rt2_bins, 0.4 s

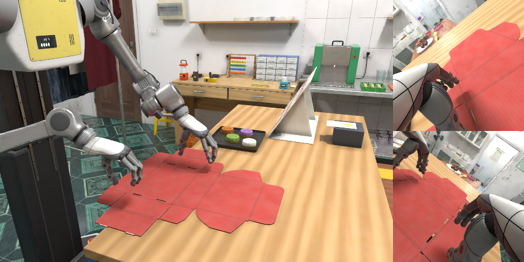R 459 -139 929, 19 9 -98, 95 23 21, 51, tips 13 18 134, 25 83 136, 6 87 136, -11 84 131. L 563 125 904, -2 0 -100, -100 -1 2, 104, tips 9 10 133, 25 -113 135, 7 -113 135, -11 -113 131. Base. Camera 968 -759 1366, -38 85 -35, 91 41 -1

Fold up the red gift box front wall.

0 85 158 122 138 87 161 133 128 126 128 128 130 128 128 125 128 128 128 128 139 94 114 128 123 127 0 128 128 128 128 128 128 128 128 128 128 128 128 128 128 128
